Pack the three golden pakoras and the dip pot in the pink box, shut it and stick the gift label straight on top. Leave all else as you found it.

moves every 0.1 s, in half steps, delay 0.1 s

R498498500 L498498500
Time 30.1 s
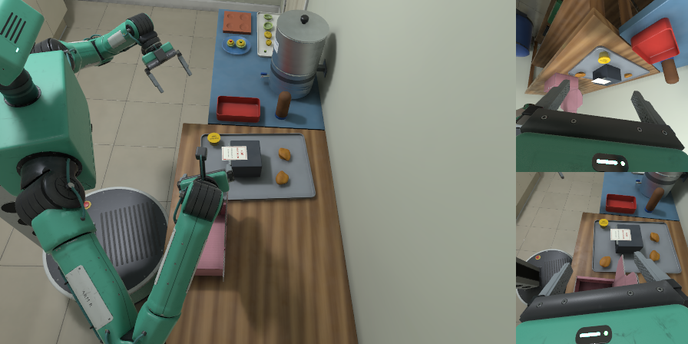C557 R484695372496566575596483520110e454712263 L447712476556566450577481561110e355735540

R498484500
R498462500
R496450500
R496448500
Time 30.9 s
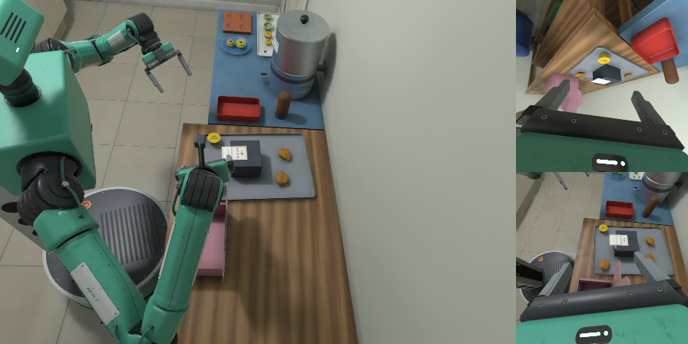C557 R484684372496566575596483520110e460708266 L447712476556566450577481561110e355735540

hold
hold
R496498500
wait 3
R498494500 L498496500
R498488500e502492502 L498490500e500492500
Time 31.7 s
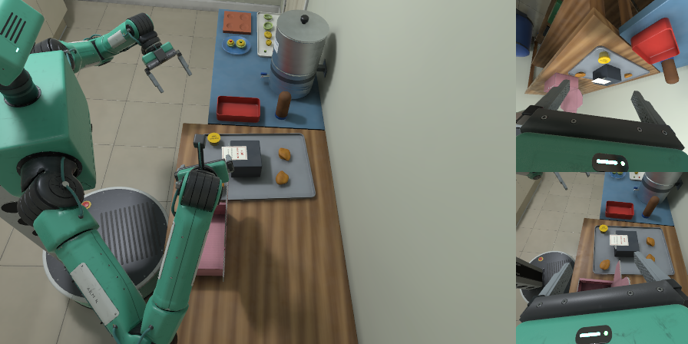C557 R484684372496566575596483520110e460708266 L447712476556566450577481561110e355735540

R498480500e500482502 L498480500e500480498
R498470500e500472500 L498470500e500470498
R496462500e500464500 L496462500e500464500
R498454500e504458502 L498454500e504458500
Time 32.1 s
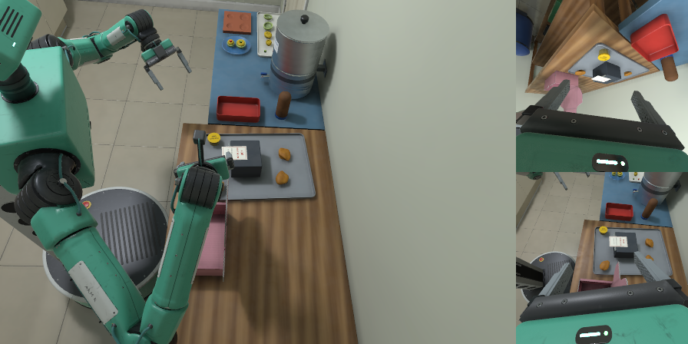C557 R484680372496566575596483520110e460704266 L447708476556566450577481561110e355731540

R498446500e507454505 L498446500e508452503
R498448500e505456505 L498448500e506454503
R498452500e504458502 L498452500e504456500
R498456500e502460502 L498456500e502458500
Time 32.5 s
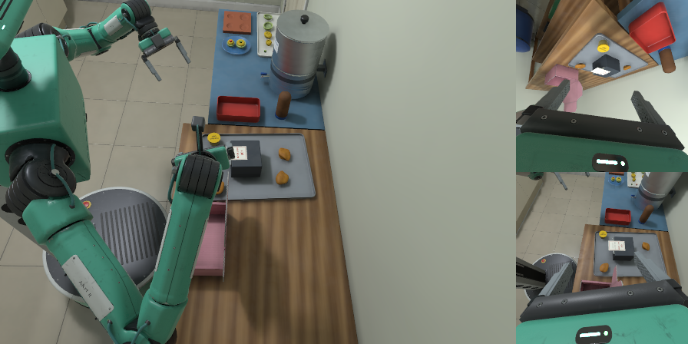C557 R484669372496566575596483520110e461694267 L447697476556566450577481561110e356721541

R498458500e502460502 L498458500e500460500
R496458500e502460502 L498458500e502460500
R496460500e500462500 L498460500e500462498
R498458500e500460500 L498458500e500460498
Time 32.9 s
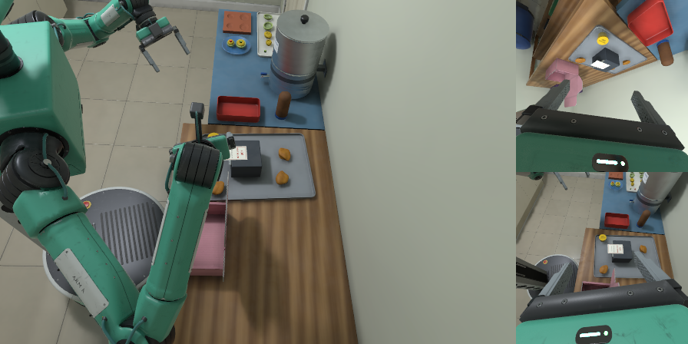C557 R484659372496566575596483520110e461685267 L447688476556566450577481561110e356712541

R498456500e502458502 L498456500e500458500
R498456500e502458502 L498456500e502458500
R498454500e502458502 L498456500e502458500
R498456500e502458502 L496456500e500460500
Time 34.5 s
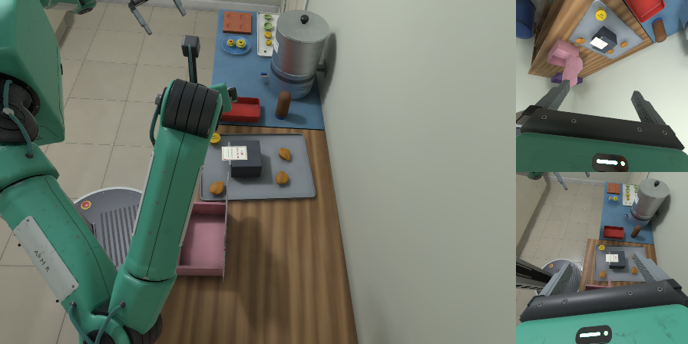C557 R484625372496566575596483520110e460649266 L447653476556566450577481561110e355676540

L498498500
hold
hold
B500499499
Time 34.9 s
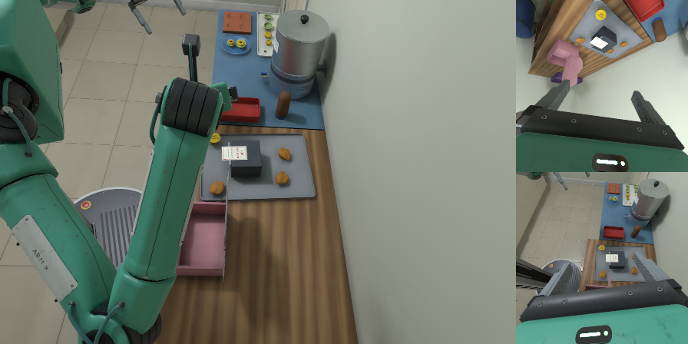C557 R484624372496566575596483520110e460649266 L447653476556566450577482561110e355676540

B500494490
B500484474
B500474458
B499465446
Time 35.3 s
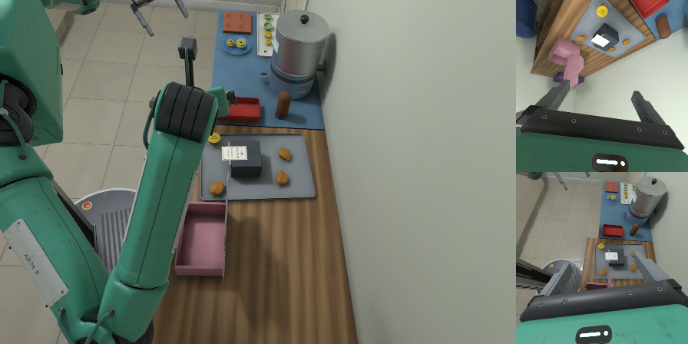C557 R484624367498566575597483517110e456649260 L451653472554566447579482558110e361676537

B498461438
B498461438
B499464443
B499472454
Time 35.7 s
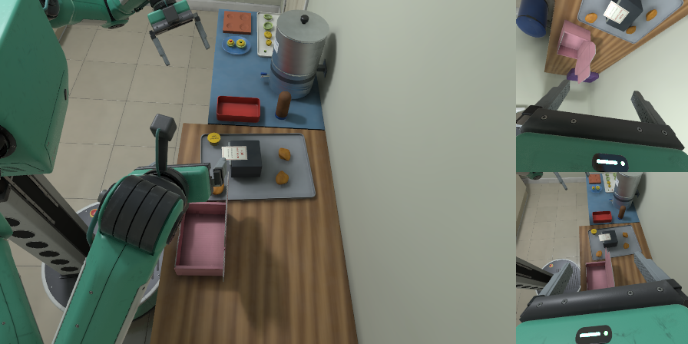C557 R482624326512566575599483499110e435648228 L469653435543566439589481543110e392676519

B499481468
B500491485
hold
hold
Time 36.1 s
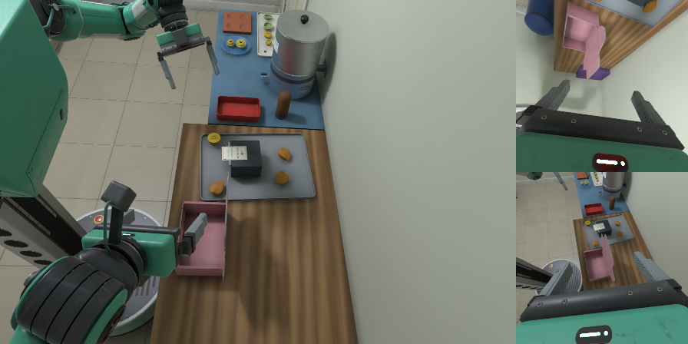C557 R477624305520565573598483489110e421648213 L474653415537566435592481534110e406676506

hold
hold
hold
hold
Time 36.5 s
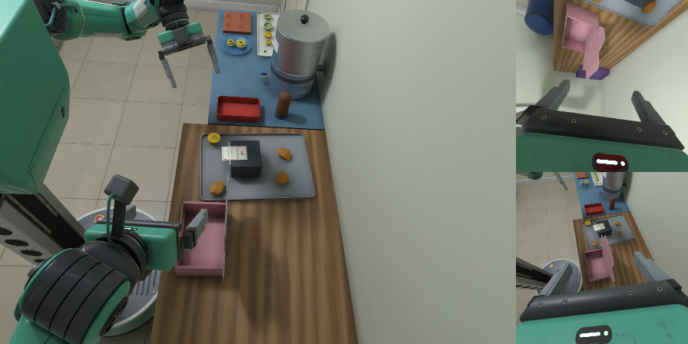C557 R477624307519566573598483489110e421649213 L475653417537566435592482534110e407676507

hold
hold
L496502502491498509496
L494504497482494518500
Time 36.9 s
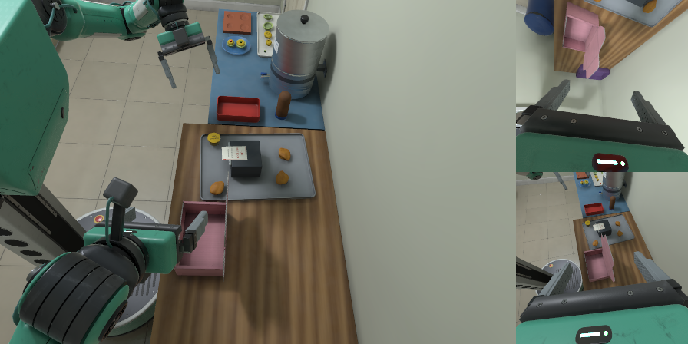C557 R477624306519566573598483489110e421648213 L475653417537566435592481534110e407676506

L494506497473490527496
L494508497463486536500
L494508497459484541496
L497508496456486543500
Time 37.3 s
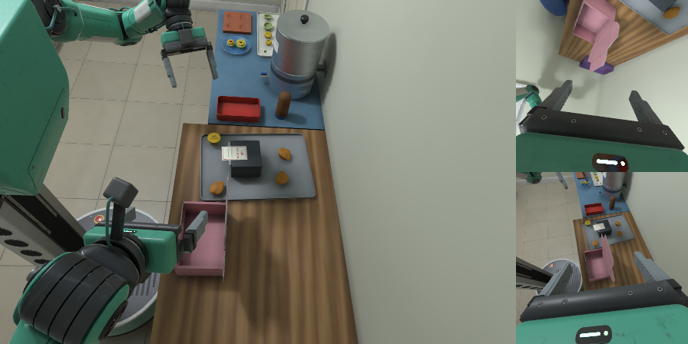C557 R477624306519566573598483489110e421648213 L474654416529558424591508541102e402681504

L498506496457486541496
L500506496457484541500
L500504496457484539496
L502504496455486539500
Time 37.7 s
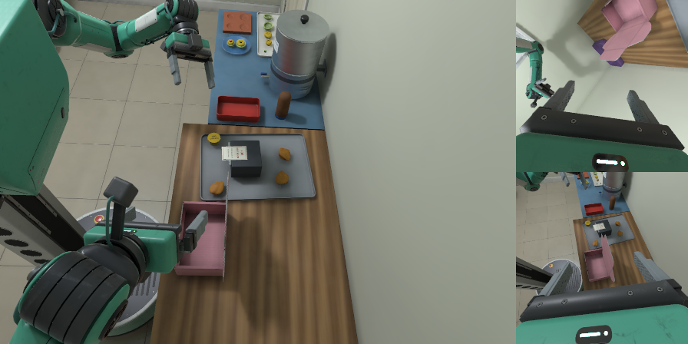C557 R477624306519566573598483489110e421648213 L474656415523539411576551541094e394690498

L506504497455486539496e467544454
L508504497455486539500
L508502497455486539496
L510502499455486539500
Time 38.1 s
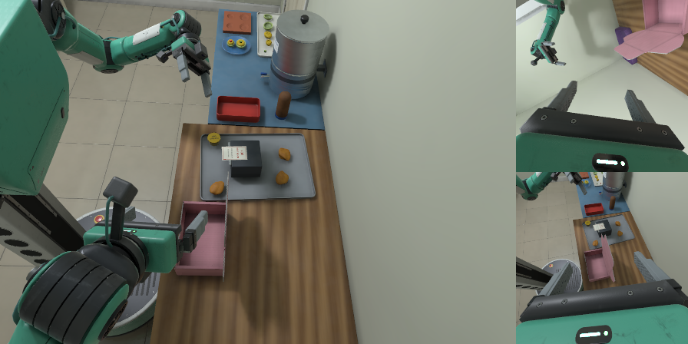C557 R477624306519566573598483489110e421648213 L476657414524513404551582524086e386700488

L510504501453488539496
L512504501453488539500
L514502500453488539496
L514502500451488538500e467530438
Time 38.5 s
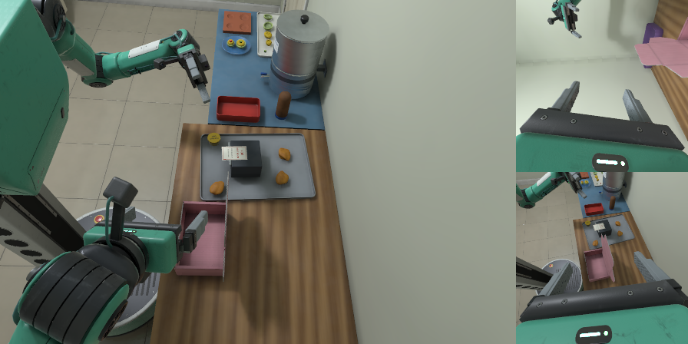C557 R477624306519566573598483489110e421648213 L479658414533487407522597495078e378707478

L516504502449488536496
L516506504451490536500
L516506504451492536500
L517506506450492534500
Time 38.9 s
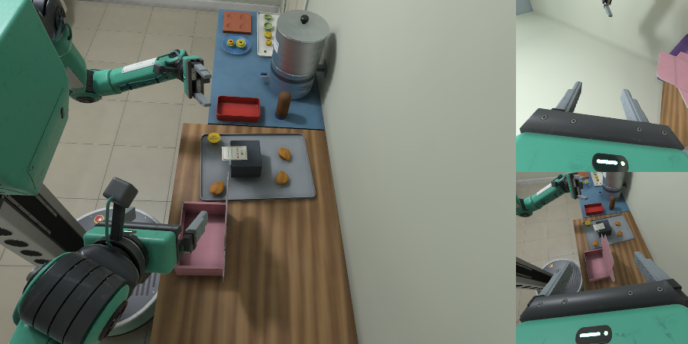C557 R477624306519566573598483489110e421648213 L483659414547466419496591459070e370712464

L519506506450492534500
L520508504450492534500
L518508504448492534500e477512443
L517510506448492534500e480508447
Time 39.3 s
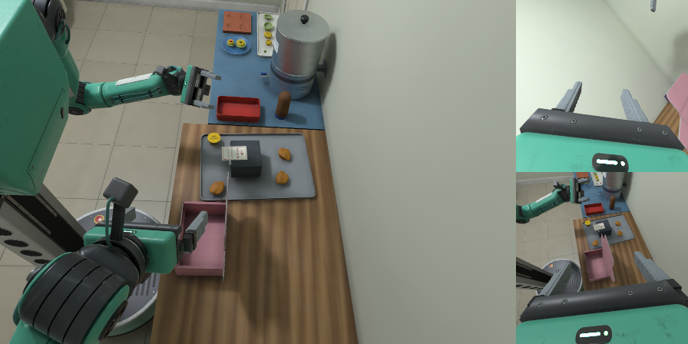C557 R477624306519566573598483489110e421648213 L488660415562453438477565427070e364715452

L519510506448494534500e483504458
L519512506450494534500e488502468
L519514508450494534500
L521514509448494534500
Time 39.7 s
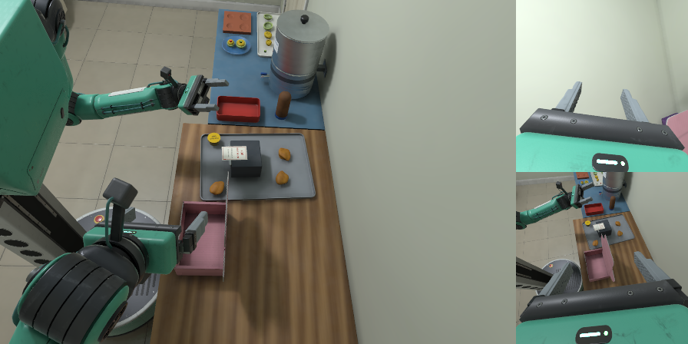C557 R477624306519566573598483489110e421649213 L492663416578451461469524408070e360717443

L521514507448496532500
L519516506450496532500
L519518506450496534500
L522518505449496536500
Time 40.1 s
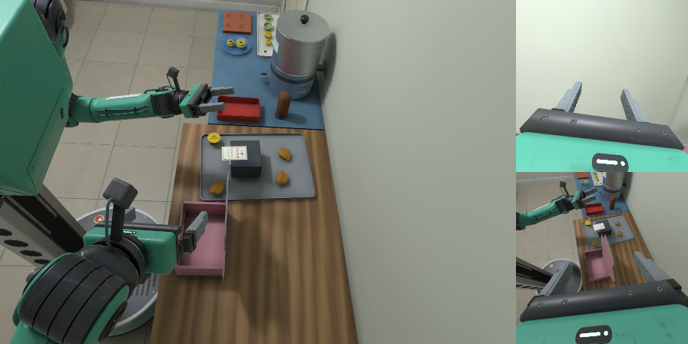C557 R477624306519566573598483489110e421649213 L498666417590461481471478407070e360717443

L524520505451498540500
L526524503454500543500
L526526501460502548500
L526528499466506550500e580484572
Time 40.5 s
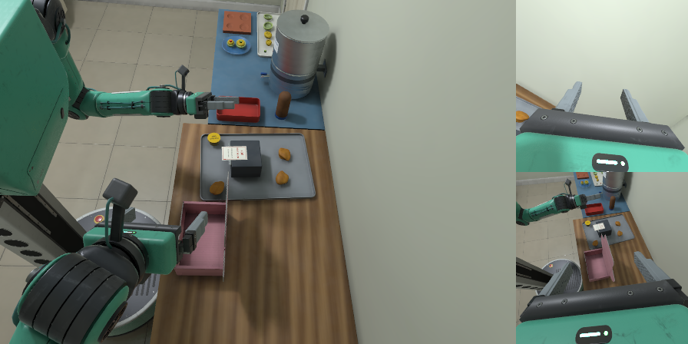C557 R477624306519566573598483489110e421649213 L503671418599486492485438423070e368716452

L525530497469510553500e591476578
L527534495477514556500
L533538494493518556500
L539542495510522548500
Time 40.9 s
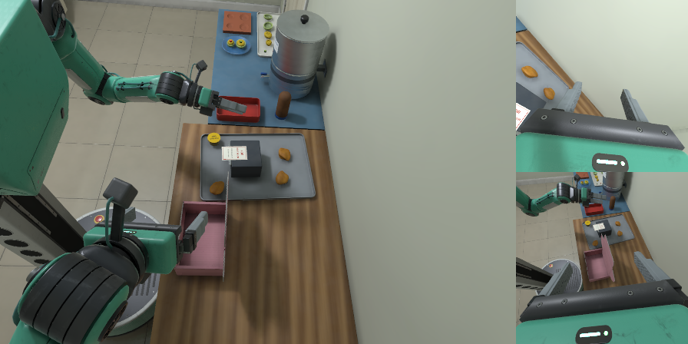C557 R477624306519566573598483489110e421649213 L510678416596523484509421440070e387712468

L541540497532526532500
L538536499548528516500
L536532500554528507500
L534530502554530503500
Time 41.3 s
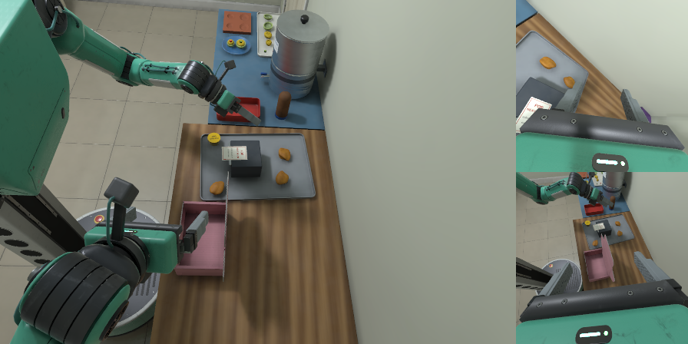C557 R477624306519566573598483489110e421649213 L519687415583551477515440421070e408701480

L534530502554530503500
L536534502554530505500
L536534502554532507500
L534534506552532506500
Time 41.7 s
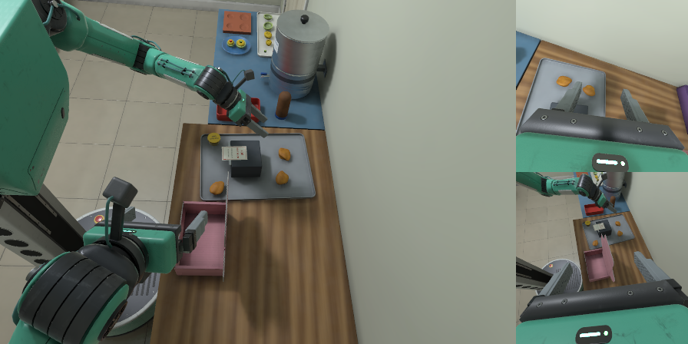C557 R477624306519566573598483489110e421648213 L528695415577561483496479402070e421692485

L532534506551532508500
L530536506551534510500
L527536507551534510500
L527538509551534512500
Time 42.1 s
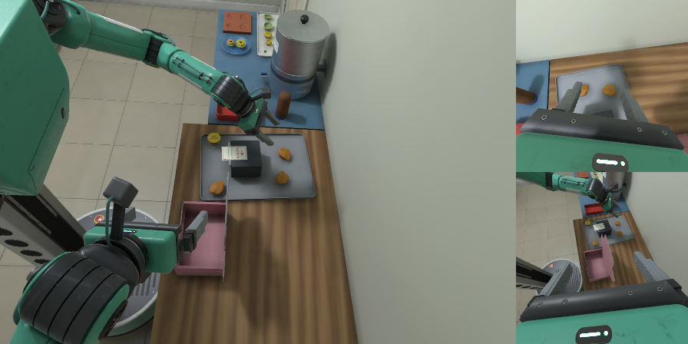C557 R477624306519566573598483489110e421648213 L535703416570571492472517406070e432684486

L525538509549536514500e550466486
L523538511548536516500e548466486
L521538513548536516500
L519540512548536518500
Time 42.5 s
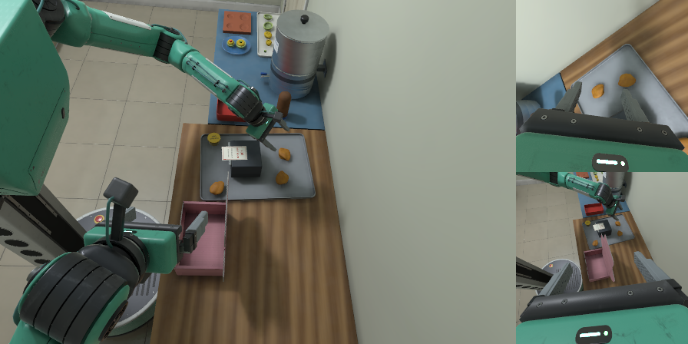C557 R477624306519566573598483489110e421648213 L542713418562579504445546430070e443677483

L516540514546536520500
L514540516546536522500
L512542518545536524500
L510542519545536526500
